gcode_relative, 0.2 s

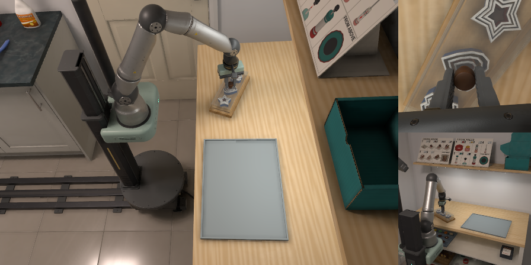R 502 118 956, 0 0 -100, -98 -22 0, 25. Camera 445 -937 2087, -6 57 -82, 100 1 -7

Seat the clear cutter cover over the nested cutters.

G91 G1 X0.0 Y0.0 Z0.0 A0.0 B0.0 C0.0 S64.9
